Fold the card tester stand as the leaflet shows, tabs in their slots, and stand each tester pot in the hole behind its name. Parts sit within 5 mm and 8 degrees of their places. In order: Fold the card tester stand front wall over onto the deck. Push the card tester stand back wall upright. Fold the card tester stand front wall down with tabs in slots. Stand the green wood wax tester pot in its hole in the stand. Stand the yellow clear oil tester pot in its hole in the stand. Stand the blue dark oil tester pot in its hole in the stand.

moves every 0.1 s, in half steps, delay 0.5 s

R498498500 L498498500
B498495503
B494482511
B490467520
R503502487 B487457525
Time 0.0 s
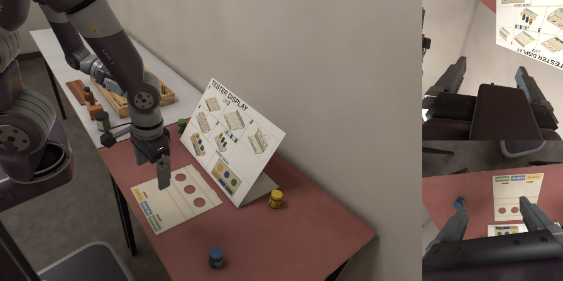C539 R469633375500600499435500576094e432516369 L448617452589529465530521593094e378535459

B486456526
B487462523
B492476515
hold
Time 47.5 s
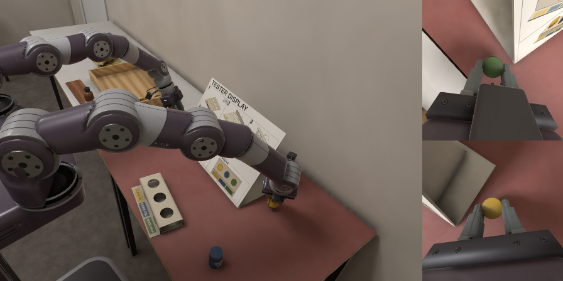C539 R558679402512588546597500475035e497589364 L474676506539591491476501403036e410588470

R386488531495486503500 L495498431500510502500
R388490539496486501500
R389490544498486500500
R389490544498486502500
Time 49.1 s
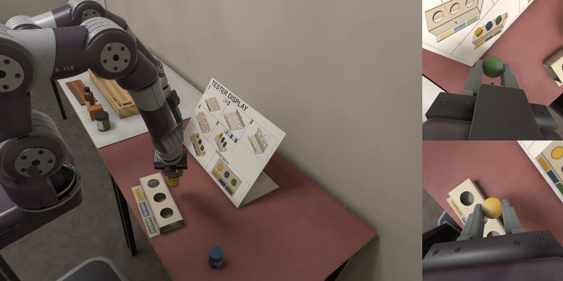C539 R473668412498592538600500506035e455551372 L474667475537592485461501408036e415562457

hold
hold
R496498499
hold
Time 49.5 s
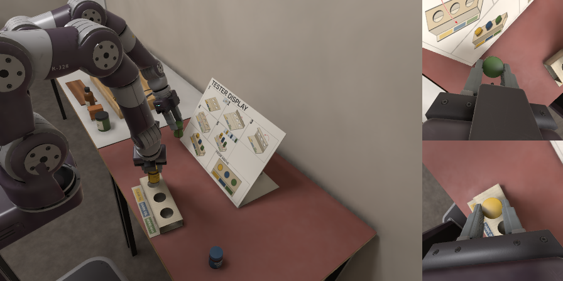C539 R457673418494593536599501514035e447553378 L473667476537592485461501408036e415562457

L500498498
hold
L500496498
hold
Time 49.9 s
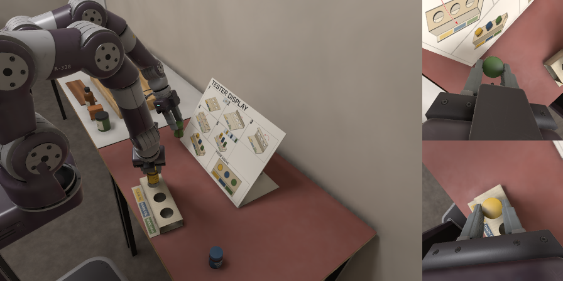C539 R457674418494593537599500515035e446554379 L474667475537592485461501408036e415562457

hold
hold
R501502494513500501500
R502506489523500501500e508522472
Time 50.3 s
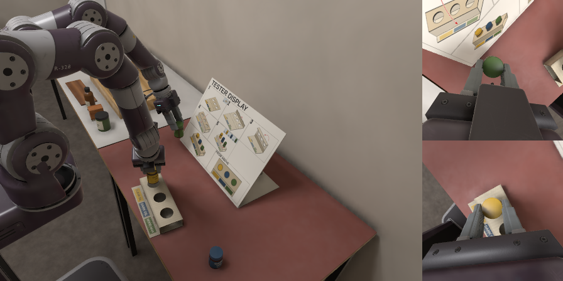C539 R457674418494593537599500515035e446554379 L474667475537592485461501408036e415562457

R502506489518500500500e513518485
R501508494e513512501
R500514500e512514510
R498520500
R498528498
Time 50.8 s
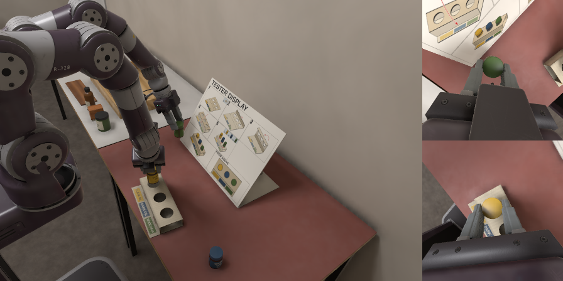C539 R457674418494592539599501515035e446555377 L474667476537592485461501408036e415562457

R498534498e518532517
R500532498
R500524498
R500512498
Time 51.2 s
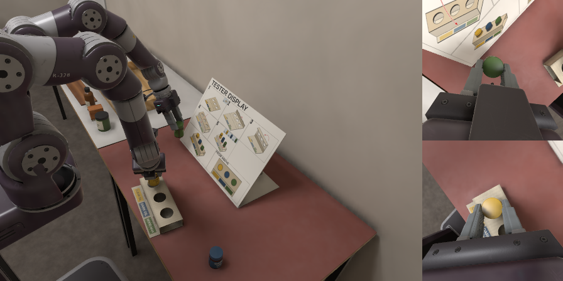C539 R457677417493588547599500515035e449559376 L474667475537592485461501408036e415562457

hold
hold
hold
R498500498500500500529 L499498459500506500500
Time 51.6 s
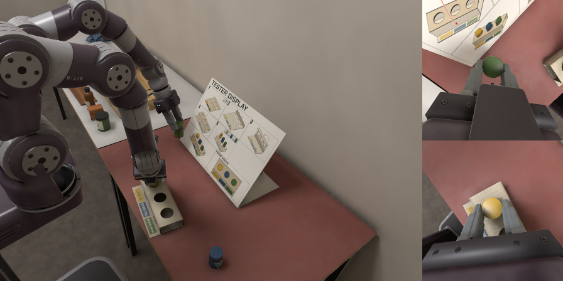C539 R457684417492588546599500515035e451565379 L474667475537592485461501408036e415561457

R500494498 L498498416500510500500
R506462490500504500500e509462502 L497498392500514500500e512484471
R517430476498512500500e510428492 L496496388500514500500e519478447
R536432449496522501500e516432470 L498496386500514500500e518480443
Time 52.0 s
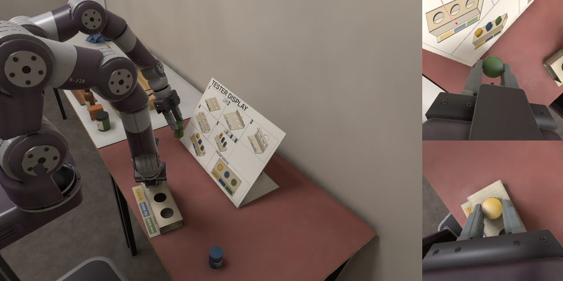C539 R457685417493588547599500515035e452566379 L474667475537592485461501408036e415562457

R556456427494530501500 L495498384498516500500
R569480411493534504500 L496498386498516500500
R574492406491534504500 L498498388498516500500
R573498402490534502500 L498498388498514500500
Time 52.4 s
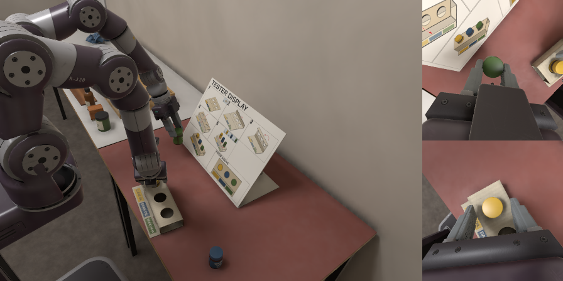C539 R457684417493588547599500514064e452563379 L474667465536592484457501410036e418558450

R571500403492534502500 L498498386498514498500
R569500403492536502500 L496496386500516498500
R569498403490536502500 L496496386500516500500
R572498405490536502500 L496502388498516500500
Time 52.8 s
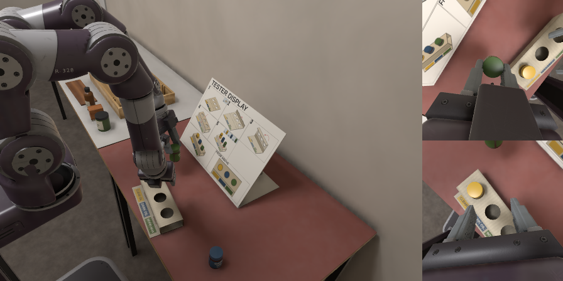C539 R468672403501590544600502494064e457552370 L474666438534592479446501416036e421554438

R572500405490536502500 L498510394498514498500
R572502405490536502500 L498526416498514498500
R568506408492534500500 L496538444498512500500
R562522425492532500500 L496530472
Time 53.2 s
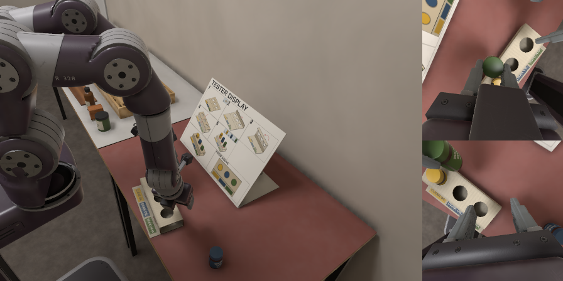C539 R483672384509592539595504470064e466551358 L474667414532592476437501422036e423552423

R552534448492530502500
R531524471 L498500502500500498500
R510508490498508498500
hold
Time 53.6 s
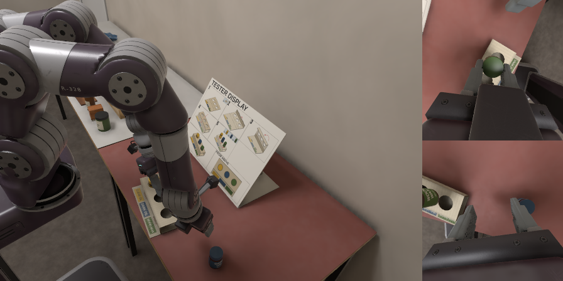C539 R499672364516594531585503447064e474550347 L474669392529592472429501429036e425555410

hold
hold
hold
R500498500
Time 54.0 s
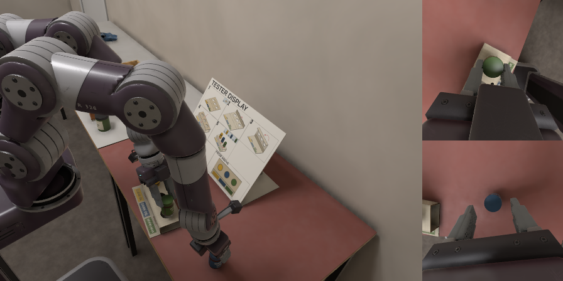C539 R509678353519595523573502432064e480555341 L474674389528592471427500431036e426559408

hold
hold
hold
R499512504500500500486 L494506501
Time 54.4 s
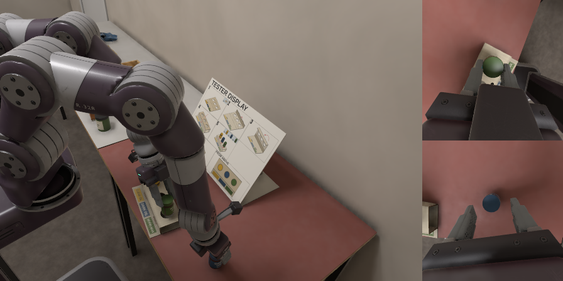C539 R510678352520595523572501431064e479556341 L474673389528591471427500431036e426559408

R498526511 L493514504
R496530511 L495520503
R497526505 L497522503
R496522501 L496530501
R496518501 L498534498
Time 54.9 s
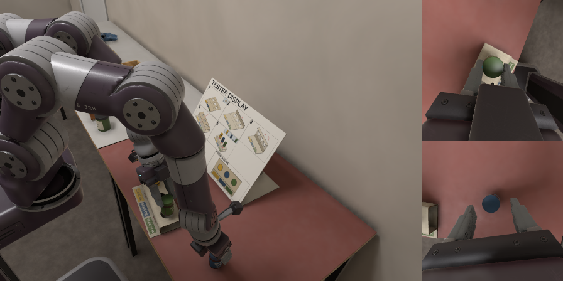C539 R510678353521595523572501431064e479556341 L474674389528591471427500431036e426559408

R498508500 L496532499
L496524501
hold
L496502501
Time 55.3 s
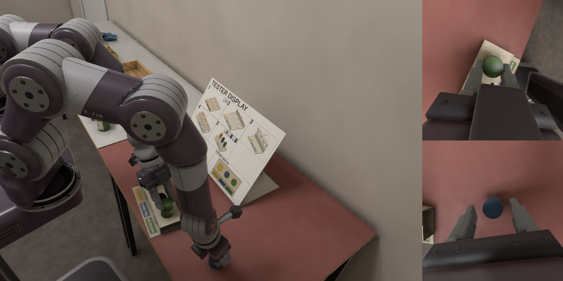C539 R510685354520595523572501431050e480562342 L473679389528591471427500431036e427563408

hold
hold
hold
hold
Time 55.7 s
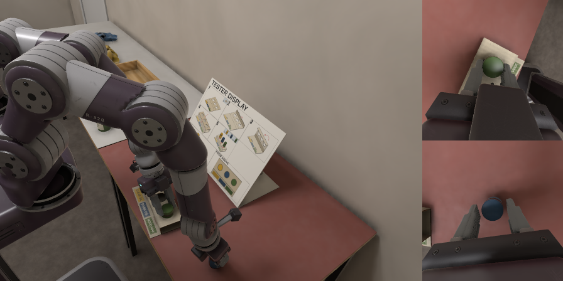C539 R510687354520595523572501431050e481564342 L473685389528591471427500431036e428569408

R496498499
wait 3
R496498501500500500460 L498498500500500500528
R496498501500500500460
R496498501500500500464
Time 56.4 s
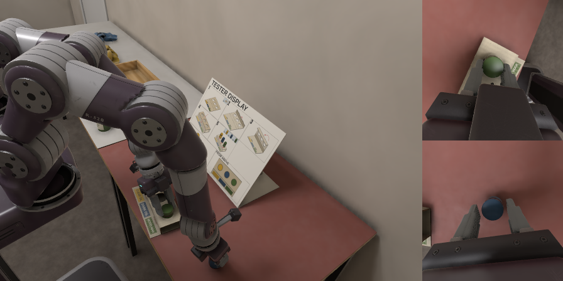C539 R510687354520595523572501431050e481564342 L473685389528591471427500431036e428569408

hold
R496480501500496500500 L494478501
R495444503500490500500 L493444506500496500500
R485418514500484498500 L480424523500492502500
R466416532500478500500 L461428545502486502500
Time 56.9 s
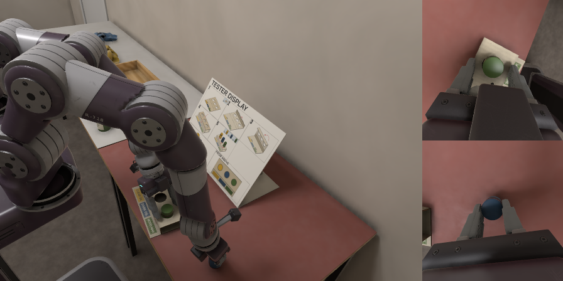C539 R510687354520595523572501431036e481564342 L473685389528591471427500431064e428569408

R450434552500474500500 L443448566503482503500
R437458569500474500500 L433470578503482503500e470456543
R431480576500474502500 L430486585503482503500
R427492579502472502500 L431492587503482505500
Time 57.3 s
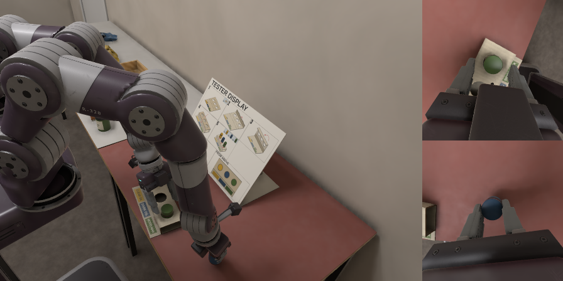C539 R510682354520595523574501433036e480559342 L473680390528591471428500430064e427564408

R425496578502472502500 L430492585503482505500
R425496578502472500500 L428490585503482503500
R423496578502472500500 L430490583503482503500
R423496578502472500500 L431492580503482503500
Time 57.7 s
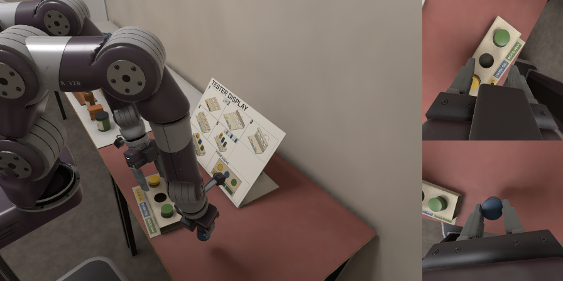C539 R499668366516595525586500448036e473546349 L462668404531592476438500422064e420551415

R423500578502472502500 L448494560503486503500
R423506578502472502500e466506552 L472496531
R435520567502474502500
R455536547502478502500 L498500500
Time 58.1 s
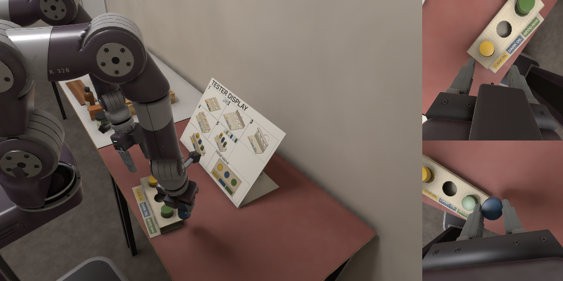C539 R484668382510595528594500467036e463545359 L448666422531593482449500414064e412546426

R473536526502484502500
R486518509
hold
hold
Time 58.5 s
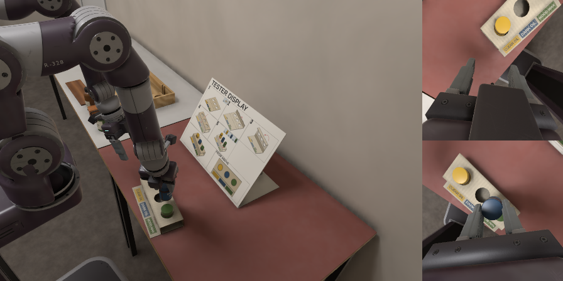C539 R469669397504596529599500486036e454545369 L440665432531594485455500411064e406544434

hold
R500504500
R502510500
R502518500
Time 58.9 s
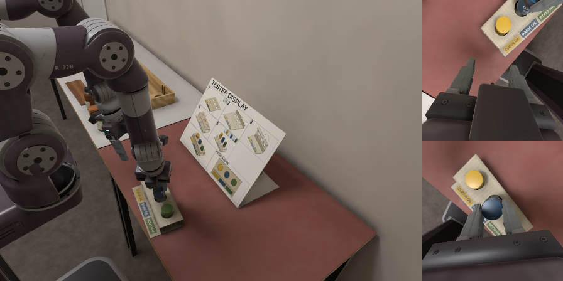C539 R464675402501595530600501495035e453551375 L440665432531594485455500411064e406544434

R500522498
R500530498
R500534498e508534507
R498532500e510530510
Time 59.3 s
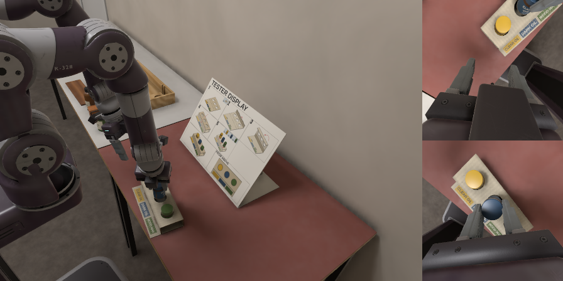C539 R464675402501595530600501495036e453552375 L440665432531594485455501411064e406544434

R498524500e510522510
R498512498
hold
hold
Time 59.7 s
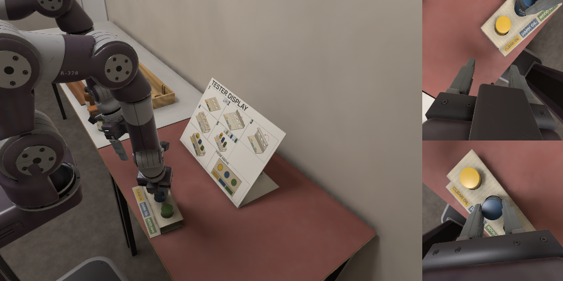C539 R465681402500595530600501495035e454557375 L440665432531594485455501411064e406544434

R498498498500500498528
hold
R498498500500500500500
hold
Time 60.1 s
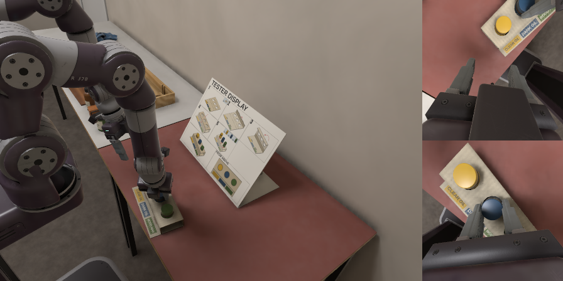C539 R465686402500595531600501495035e456562377 L440665432531594485455501411064e406544434

R498492498
R497464497
R496434491
R490422473
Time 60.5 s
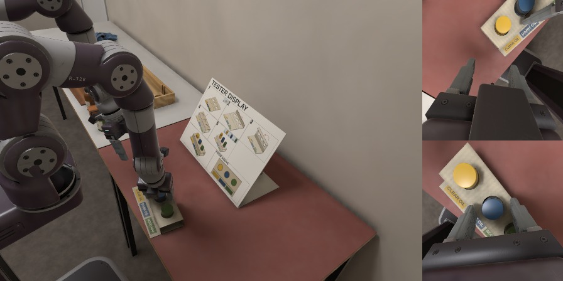C539 R465686402501595530600500495063e455562377 L440665432531594485455501411064e406544434

R482424455
R477440440
R477460433
R484480454
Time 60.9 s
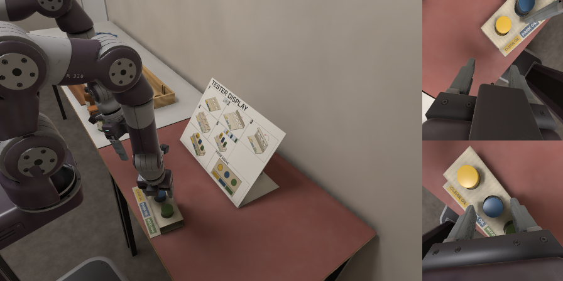C539 R465681402501595531600501495063e455559376 L440665432531594485455500411064e406544434

R492494481498500500500
Re505498503
hold
hold
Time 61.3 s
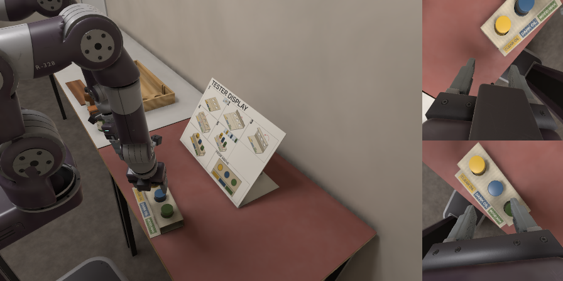C539 R461667392501595531600500495063e451544368 L440665432531594485455500411064e406544434

hold
hold
hold
hold
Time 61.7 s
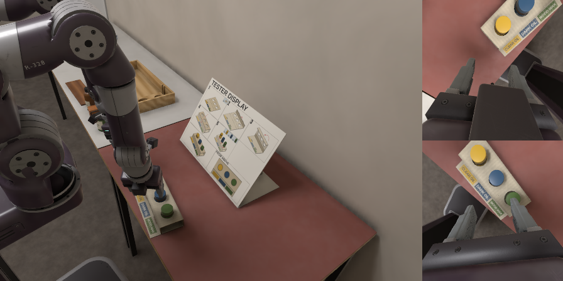C539 R460666388501595530600501495063e450542364 L440665432531594485455501411064e406544434

hold
hold
hold
hold
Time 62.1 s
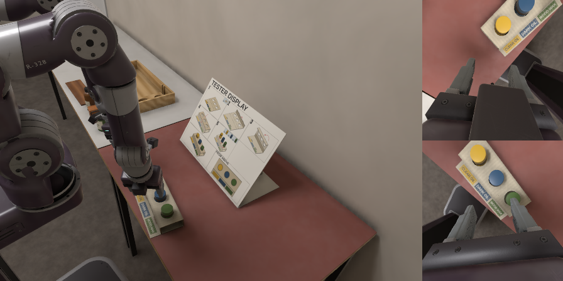C539 R460666388501595530600501495063e450542365 L440665432531594485455501411064e406544434

hold
hold
hold
hold
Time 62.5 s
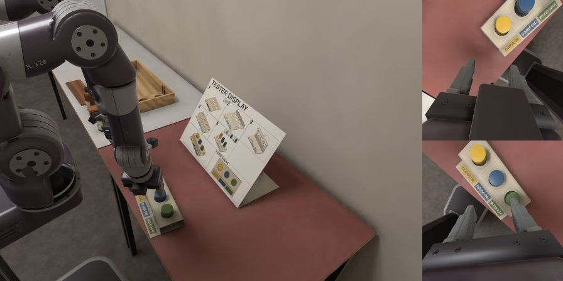C539 R460666388501595530600501495063e450542365 L440665432531594485455501411064e406544434

hold
hold
hold
hold
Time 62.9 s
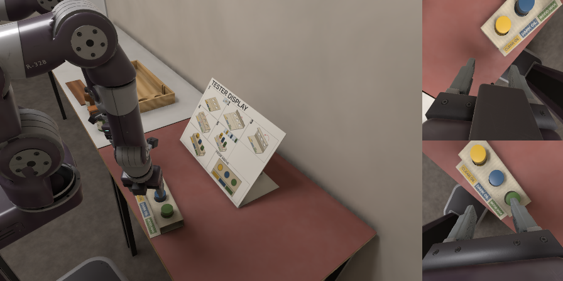C539 R460666388501595530600501495063e450542365 L440665432531594485455501411064e406544434

done
